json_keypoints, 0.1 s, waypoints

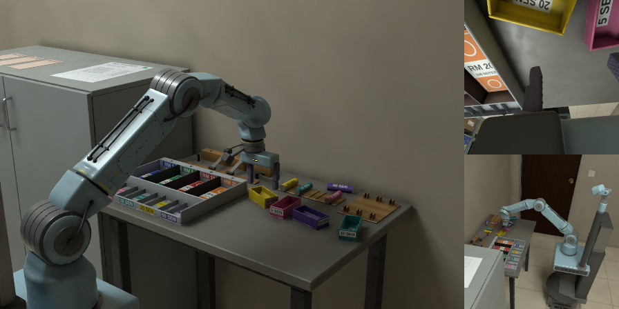R 690 -33 89, 0 0 -100, 5 -100 0, 72. Base. Camera -616 -1030 724, 73 60 -32, 63 -78 -1
{"arm": {"points": [690.0, -33.3, 208.9, 687.7, 12.7, 88.9, 691.9, -79.2, 88.9]}, "base": [0.0, 0.0, 0.000]}

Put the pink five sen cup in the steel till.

{"arm": {"points": [708.7, -82.9, 200.5, 709.0, -36.5, 80.7, 709.1, -128.5, 80.4]}, "base": [0.0, -0.6, 0.000]}
